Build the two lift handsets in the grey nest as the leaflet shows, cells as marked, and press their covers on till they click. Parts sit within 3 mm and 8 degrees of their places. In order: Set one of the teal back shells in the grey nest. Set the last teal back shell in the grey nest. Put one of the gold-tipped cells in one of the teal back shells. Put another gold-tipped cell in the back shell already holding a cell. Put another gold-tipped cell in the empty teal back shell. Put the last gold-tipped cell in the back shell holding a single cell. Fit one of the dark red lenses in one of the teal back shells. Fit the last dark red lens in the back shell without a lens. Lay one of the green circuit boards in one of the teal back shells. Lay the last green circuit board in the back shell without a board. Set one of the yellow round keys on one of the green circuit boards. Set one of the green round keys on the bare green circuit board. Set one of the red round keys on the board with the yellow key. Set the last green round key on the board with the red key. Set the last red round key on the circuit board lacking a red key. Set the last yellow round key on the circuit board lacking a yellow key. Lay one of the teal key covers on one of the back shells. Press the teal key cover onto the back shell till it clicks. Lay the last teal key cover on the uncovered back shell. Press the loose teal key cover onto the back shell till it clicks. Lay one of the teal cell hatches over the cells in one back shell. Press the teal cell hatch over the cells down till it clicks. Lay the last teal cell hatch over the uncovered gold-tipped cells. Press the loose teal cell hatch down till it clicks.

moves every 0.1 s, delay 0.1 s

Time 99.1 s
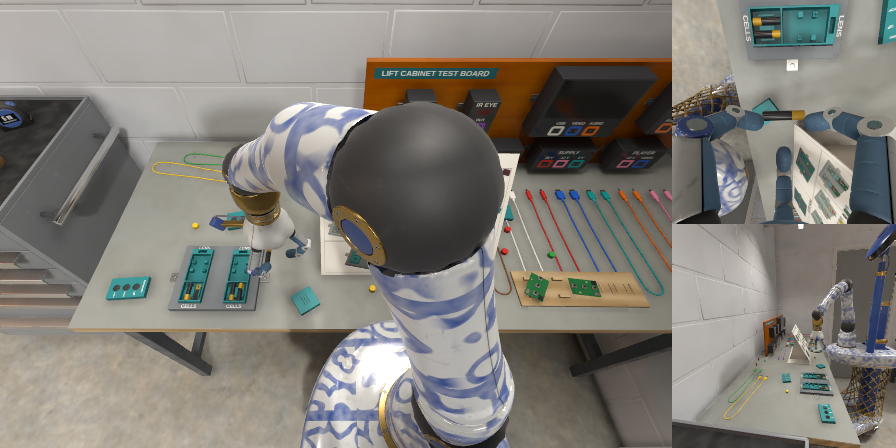C555 R469647333501600501553499585044t500467633i528516633m478513630e512536281

R448525494500499501500
R449525494
R449525495500499502500
R449526494
R452525494
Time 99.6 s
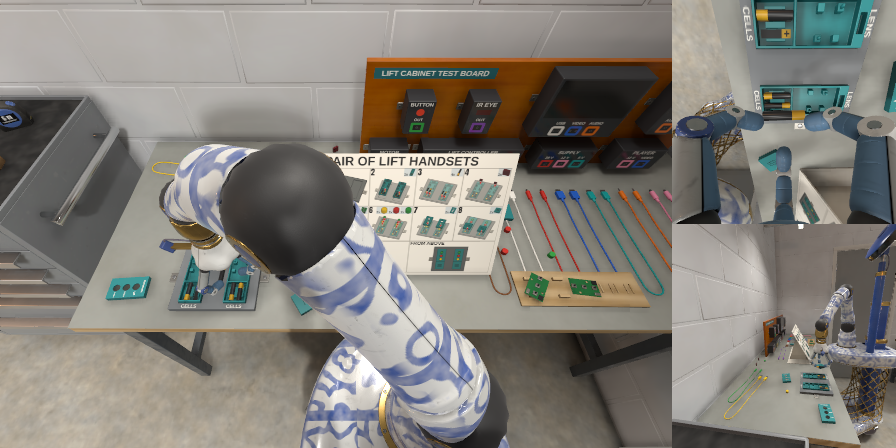C555 R442660330501600501551499586044t500467633i528516633m478513630e493548286

R458523495
R466520497
R479517498
R490513500
R497507500
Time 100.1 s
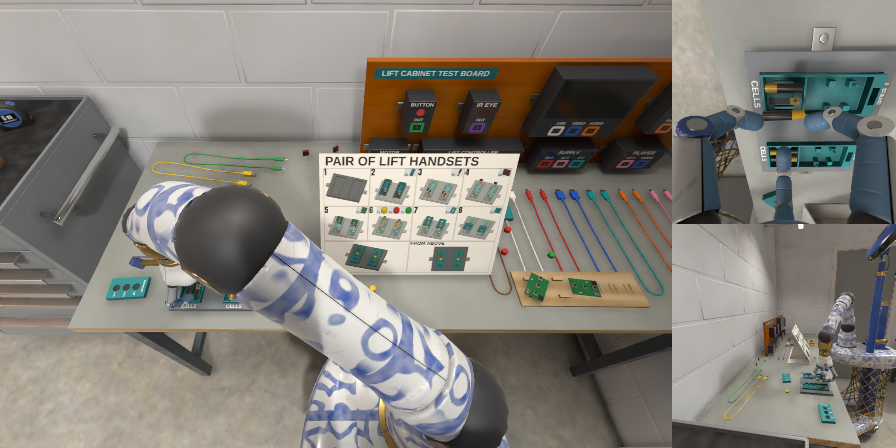C555 R425671328500600501551499586044t500467633i528516633m478513630e479561288

R499502500
hold
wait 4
R500501500
R500502500501501500500
R500503500
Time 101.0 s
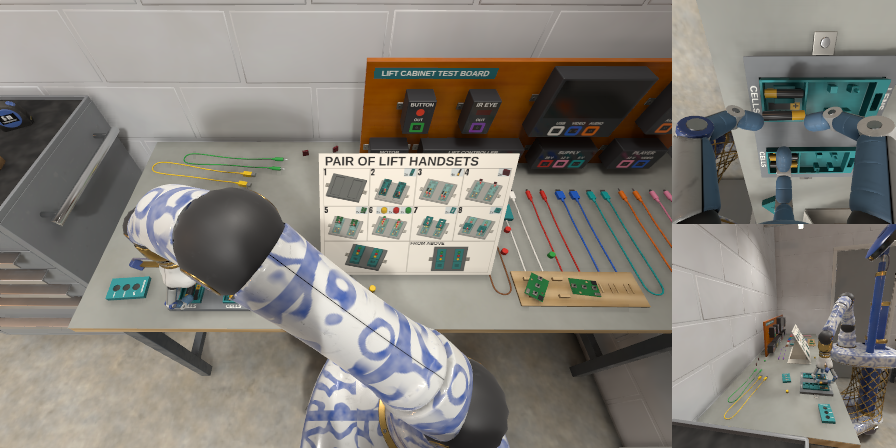C555 R424672328500600501551499586044t500467633i528516633m478513630e478562289

R501504499501501500500
R500504499
R500503500
R500503500
R500503500
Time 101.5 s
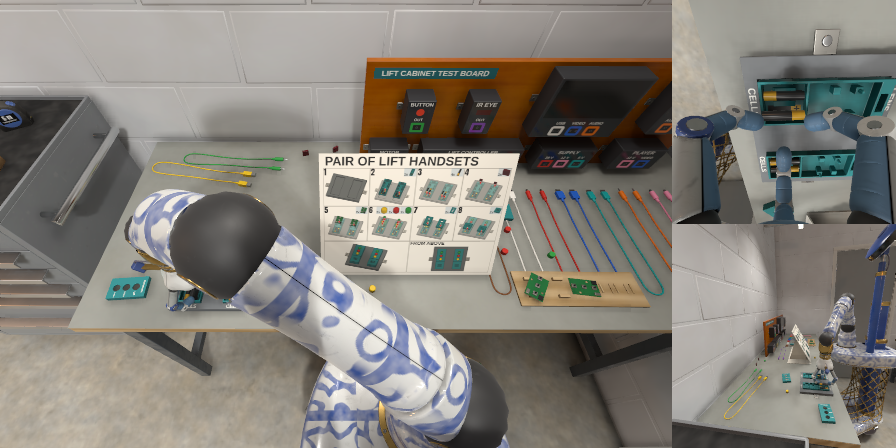C555 R424674328500600503552498585044t500467633i528516633m478513630e477563288

R500503500i495495498
R500503500
hold
R500502500
R500502500
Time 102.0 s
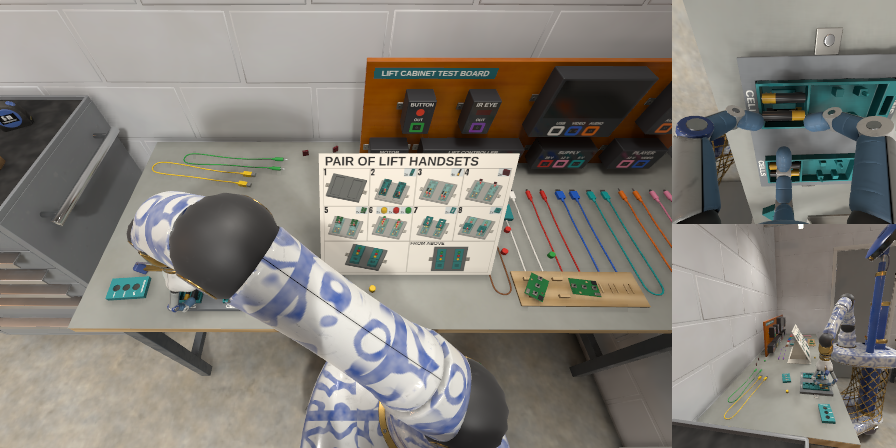C555 R424676328500600503552498585044t500467633i527517633m478513630e476564288

R500500500
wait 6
R501499500t500502499i498497499
Rt500500501i500500501
R500498500t500499501i501501501m499501500
R500497500t500498503i502501503m498501500
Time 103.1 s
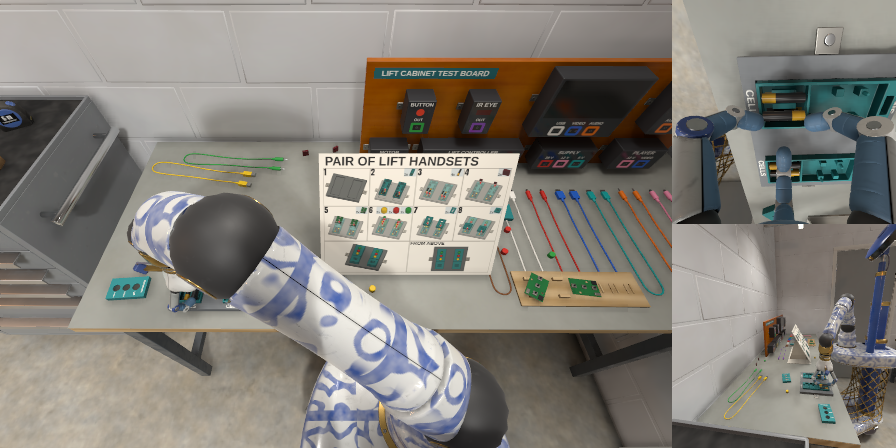C555 R424676328500600503552498585044t500468633i527517634m478513630e477564289

R500497500t500497503i504502504m494504505
R500497500i503501502m493504506
hold
Rt500499501m497502503
Rm498501501
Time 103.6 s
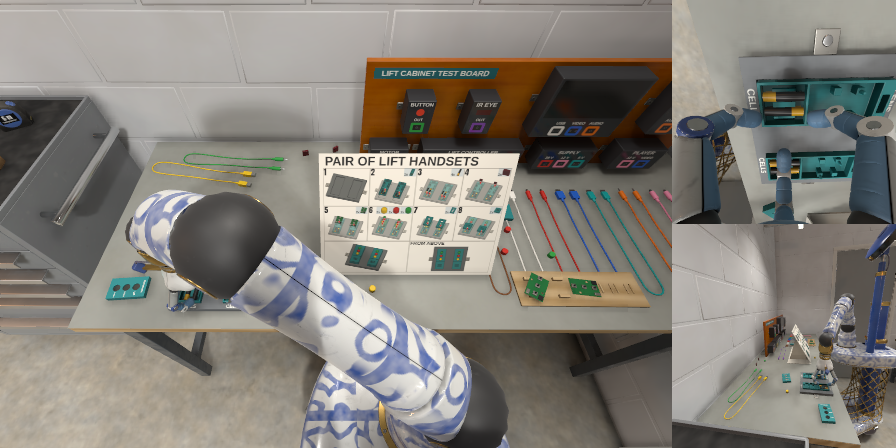C555 R424674328500600503552498585054t500465637i531519637m471517636e477563288

hold
R500499500
R500495500e500495500
R500487500e499487500
R500479500e500480500
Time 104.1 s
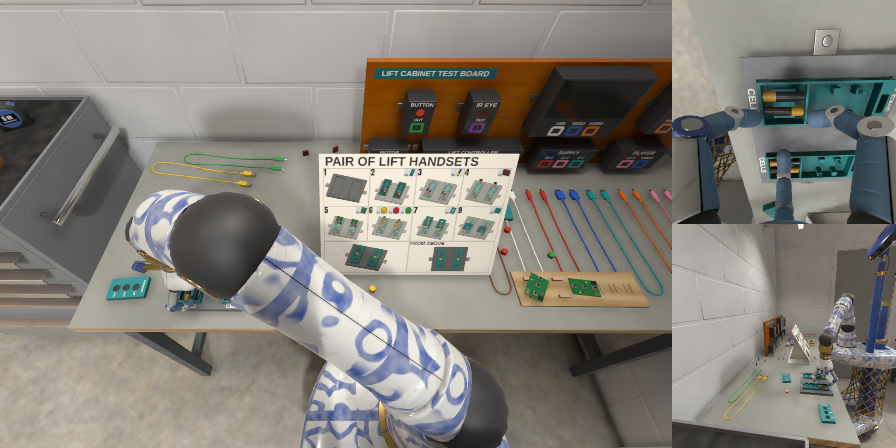C555 R424674328500600503552498585056t500464637i531519637m469518637e477563288

R500474500e501477499
R501474500e501477499
R501476500e501478500
R501481500e499481501
R500487500e497484502
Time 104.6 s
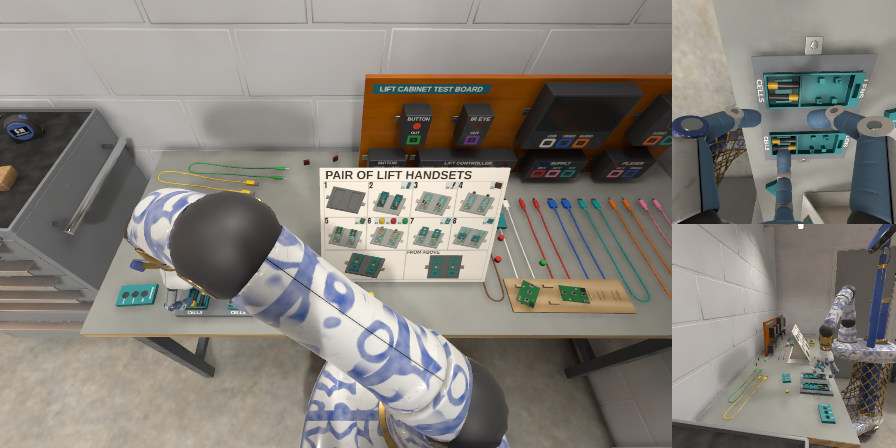C555 R424673328500600503552498585056t500464637i531519637m469518637e477562288

hold
hold
hold
hold
hold
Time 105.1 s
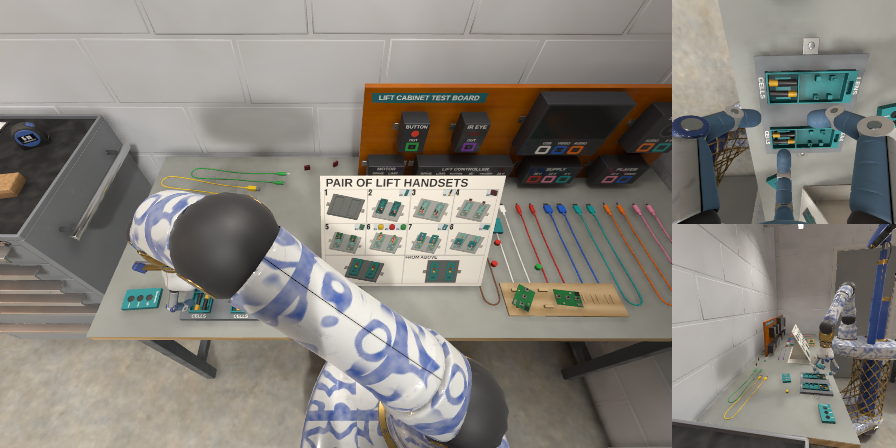C555 R424675328500600503552498585056t500464637i531519637m469518637e477563288

B502502500
B508509500
B518519501
B528530501
B535538501
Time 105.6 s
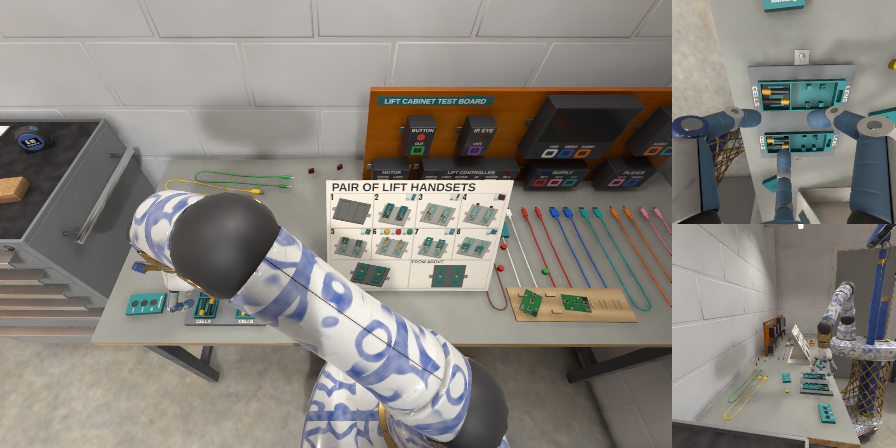C555 R424674328500600503552498585056t500464637i531519637m469518637e478563287

B538542501
B538541501
B535538501
B528531501
B518520501
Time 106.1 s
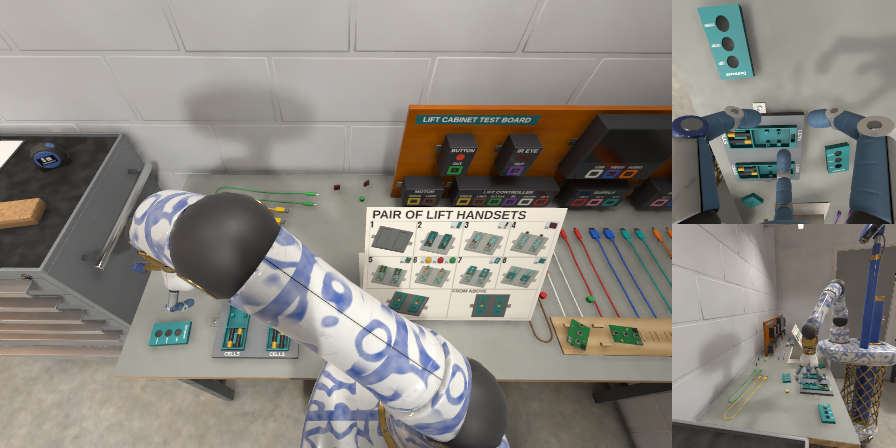C555 R424675328500600503552498585056t500464637i531519637m469518637e479563286

B507508500
hold
hold
hold
hold
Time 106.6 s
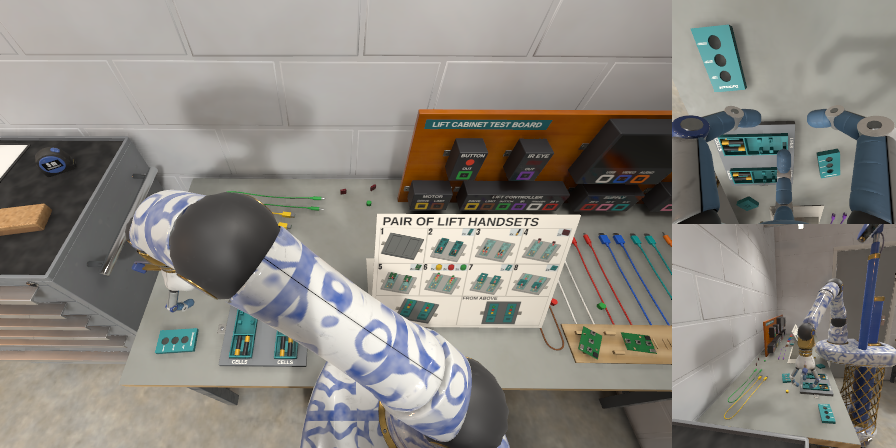C555 R424675328500600503552498585056t500464637i531519637m469518637e477563288

R505500505500499500500t500506495i495496496m505497496
R510501511t500512495i490494496m510494496
R519502522500497500500t500511497i490494497m510494497
R527502531500495500500t500506499i492495499m508496499
R533502537500493500500i495497499m505497499
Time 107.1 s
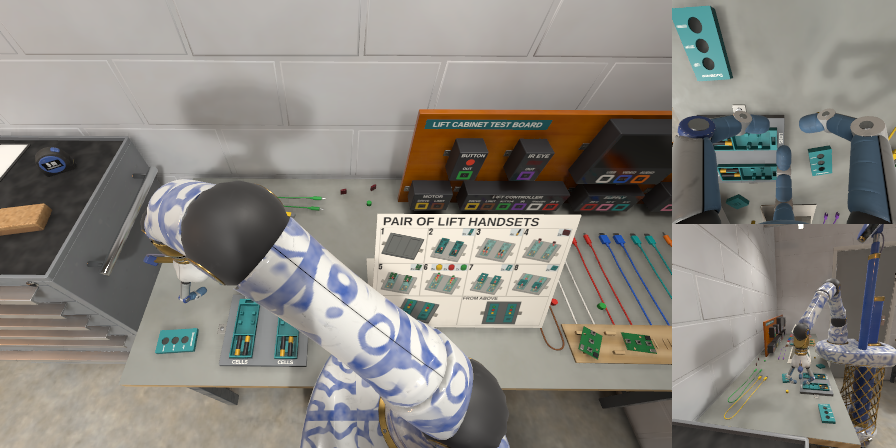C555 R430675334500600503549498587034t500475633i522513633m478512633e479563291

R536503541500491500500t500502499i496498499m504498499
R538504543501490500500t500504500m502499500
R537504543501489500500t500504499i498499498m502499498
R537503543501488500500t500501500i499500500m501500500
R537503543501488500500i499499500m502499500
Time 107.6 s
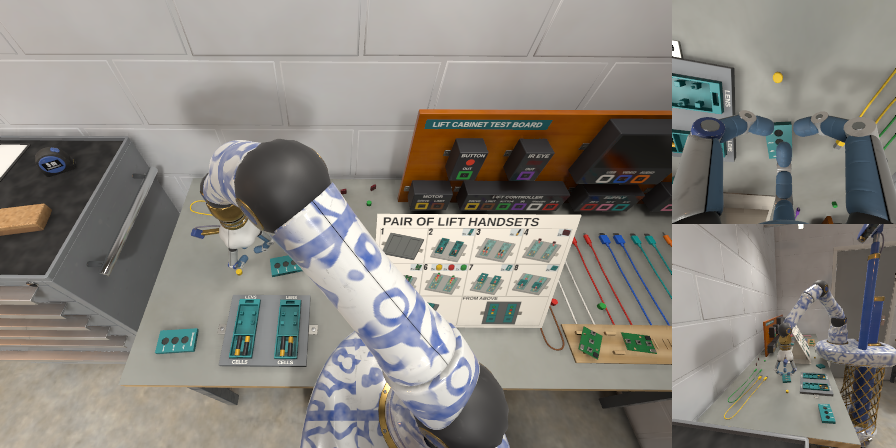C555 R447677354499600503535497594024t500479632i517510632m483510632e488562305

R537503543501488500500t500501499i496498499m504498499
R538503543501488499500t500501500i499499500m500499500
R537504543501487499500i501501501m498501501
R537504543501487500500t500500501
R537504543501487500500i502501501
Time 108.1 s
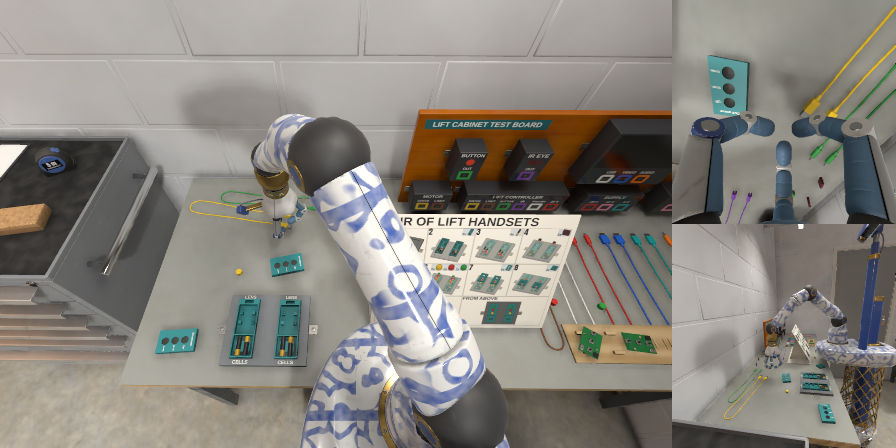C555 R469679379499600504510496599022t500480632i516510632m484509632e500566319

R537503543501488500500
R537503542501488500500
R537504543501489500500
R538504543501490499500
R537504543501490499500
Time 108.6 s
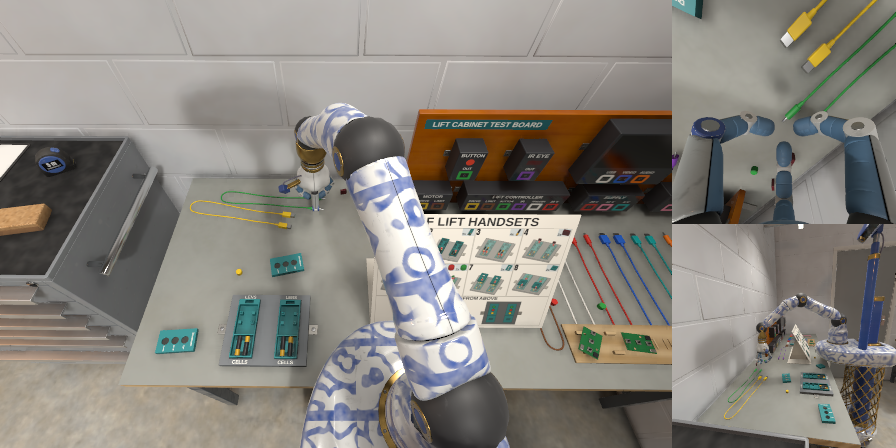C555 R489681402499600504488496599024t500480633i517510633m483510633e512576332

R537504542501491500500
R536507541501493500500
R529514533501495500500
R519519522501497500500
R509518511
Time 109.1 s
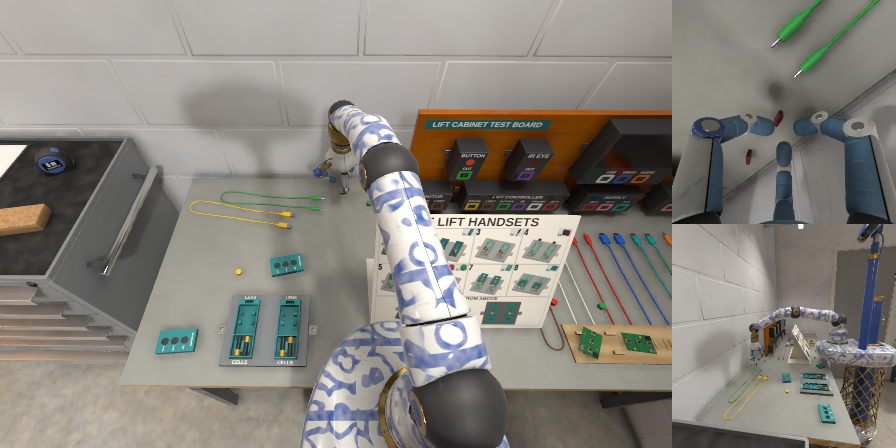C555 R507686421499600504474496597024t500480633i517510633m483510633e523596342

R503514504
R500507501
R500503500
hold
hold
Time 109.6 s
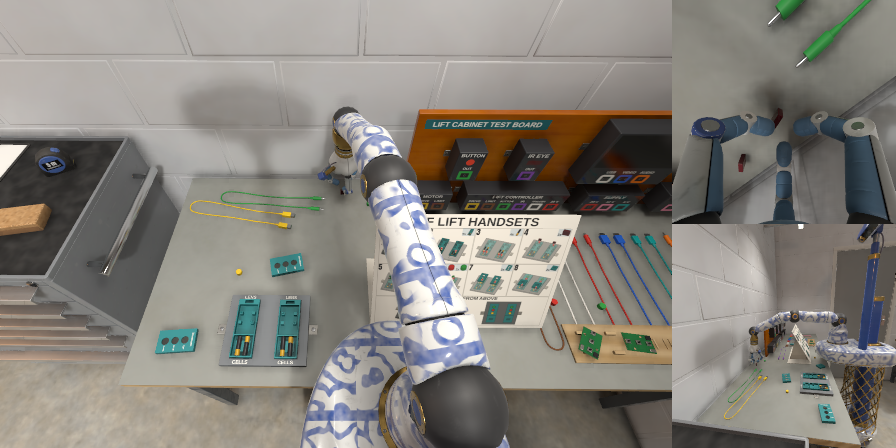C555 R509691423499600505474495596024t500480633i517510633m483510633e524604344

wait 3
R500502498
R500504497499500500500
R501508497497500499500
R501511498496500499500
R500510499
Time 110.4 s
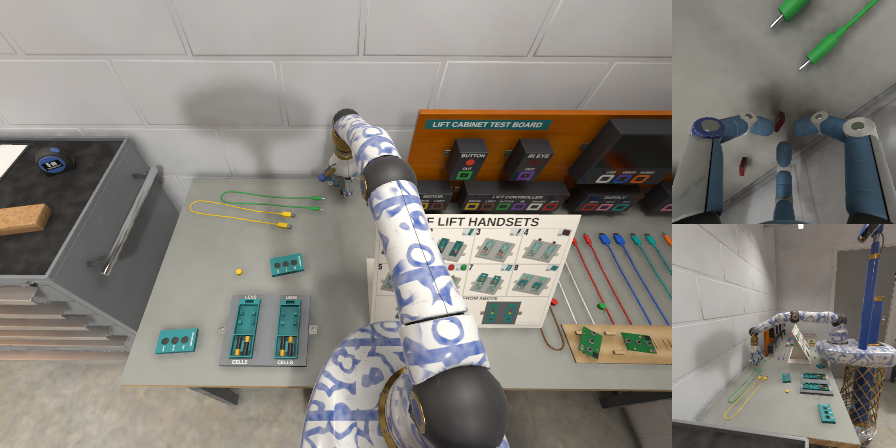C555 R509693422500600503474497596024t500480633i517510633m483510633e524606344

R500507500499500500500
hold
hold
hold
Rt500505500i496497500m505497500
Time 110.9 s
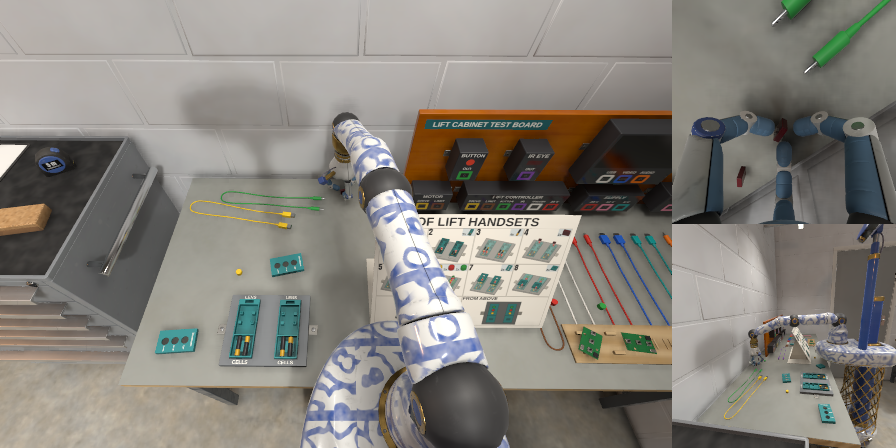C555 R509696422500600500474500596024t500480633i517510633m483510633e524612345

hold
Rt500505500i495497500
Rt500504500i495497500m505497500
Rt500504500i495498500m505497500
Rt500499500i495497500m502499500
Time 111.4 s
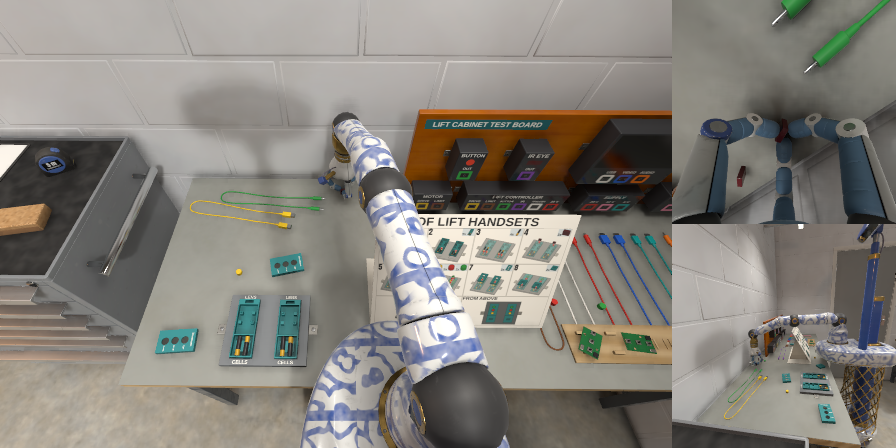C555 R509696422500600500474500597011t500486633i512507633m488507633e524612345

Rt500501499i498499498m502499498
Rt500503497i497497496m504497496
Rt500506496i496497496m506496495
Ri497497497m505496496
R500496500m505495496
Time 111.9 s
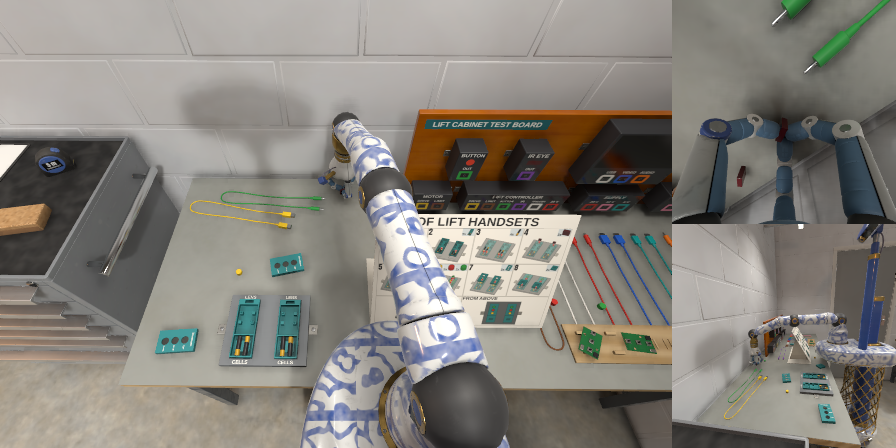C555 R509696422500600500474500596006t500486632i508506631m491506632e524612345

R500490500
R497481495m503496497
R491473486i499496499
R482474474500501500500
R475485462499502500500
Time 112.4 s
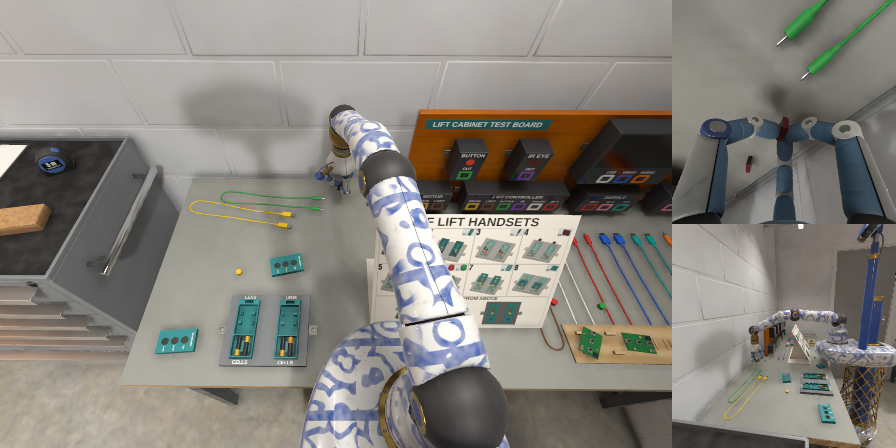C555 R506687418500600501474499597005t500487632i507506631m492506631e523601343

R471495454499503500500
R468499450499504500500
R468499450499504500500
R469500451499504500500t500505497i500495499m502495498
R469500451499505500500
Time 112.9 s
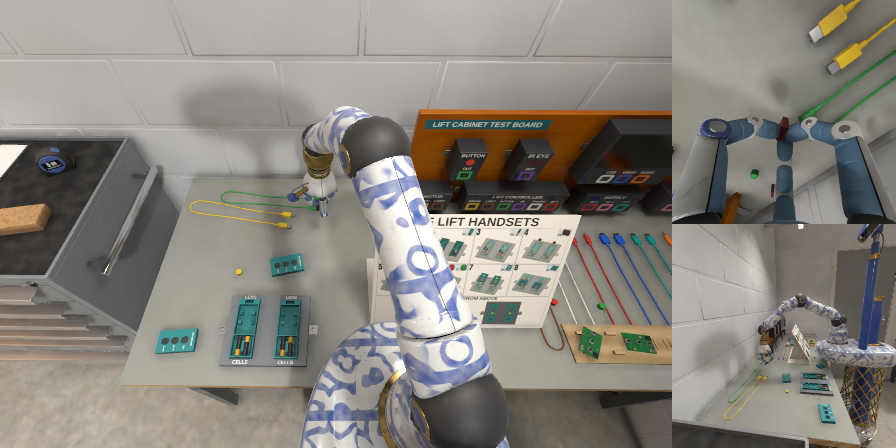C555 R490685394500600501480499598005t500487632i507506631m492506631e515576333

R469499452499505500500
R470499452499505500500
R469500452499505500500
R469500452499505500500
R469500452499505499500
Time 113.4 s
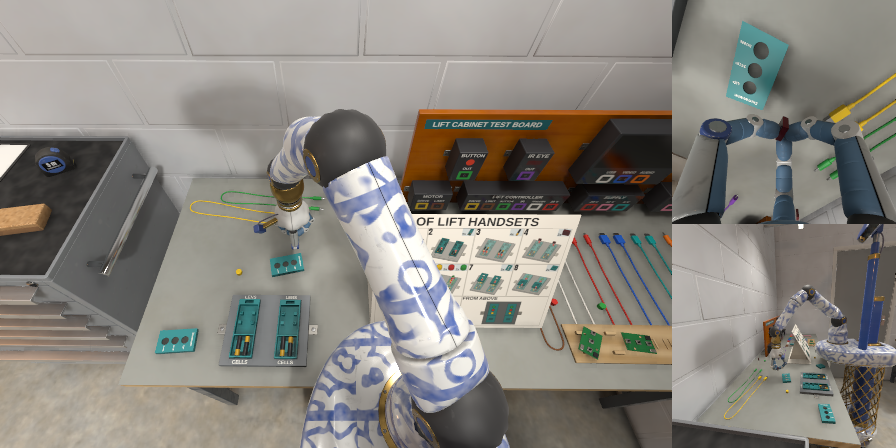C555 R473685369500600501490499599005t500486632i507505631m492505632e504565321

R470500452499504499500
R469499452499504500500
R470499452499504500500
R470500452499504500500
R472502456500503500500
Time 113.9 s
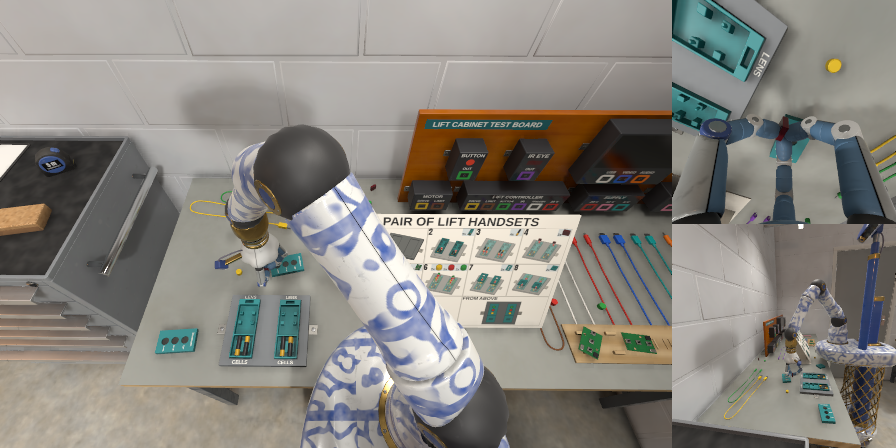C555 R456685343500600500498500600005t500486632i507505632m492505632e493560307

R476503463500502500500
R484505474
R491508487
R497508495
hold
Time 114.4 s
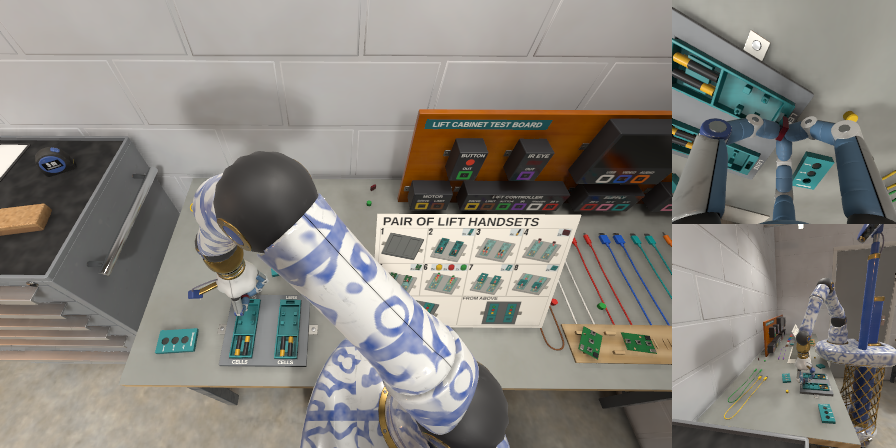C555 R447688329500600500501500600005t500486632i507505632m492505632e485560298

hold
hold
R500500501
Rt500506496i501495499m502495497
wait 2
R501500500500502499500
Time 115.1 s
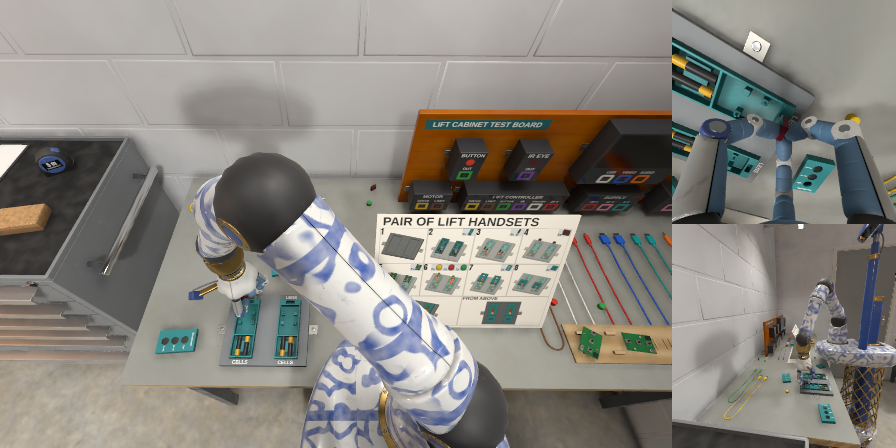C555 R447689329500600500501500600005t500486632i508505632m492505632e485561299

R502500500501504497500
R503501500502504496500
R503501499502504496500
R502502500501504497500
R501503500501502498500
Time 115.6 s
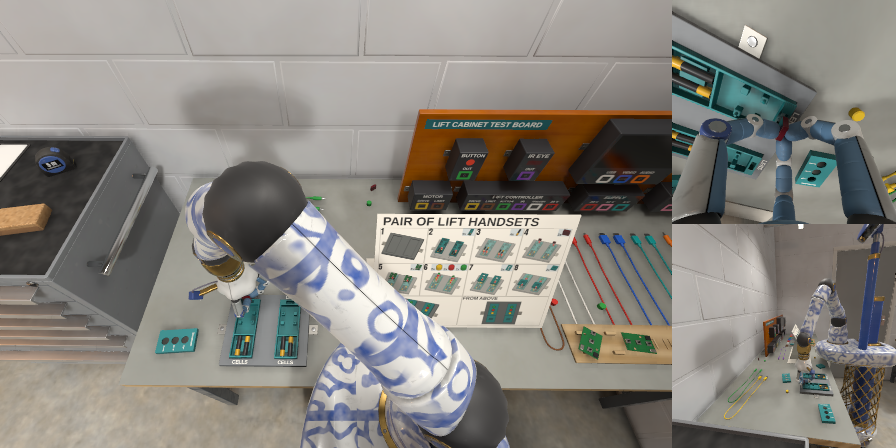C555 R448689329505600502506498600005t500486632i508505632m492505632e482562296

R501504500
R500504499500500500500
R500504500
R500503500
R500502500
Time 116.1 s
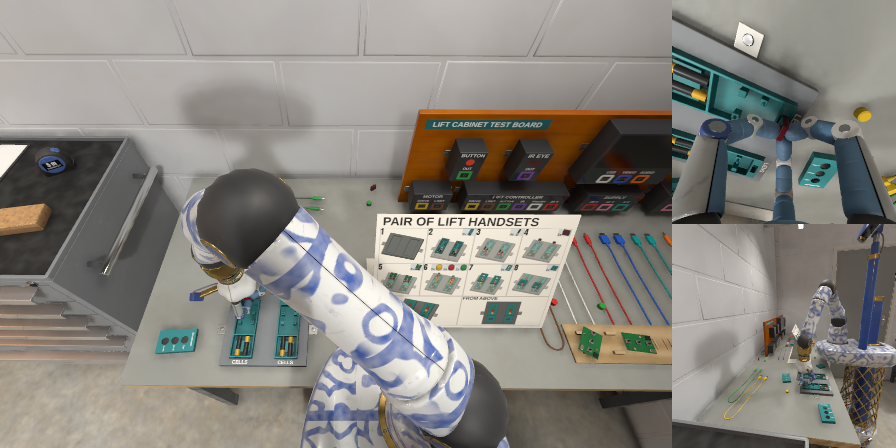C555 R448691329507600502508497600005t500486632i508505632m492505632e481563296

R500503500
R500503500
R500503500
R500502500
R500502500
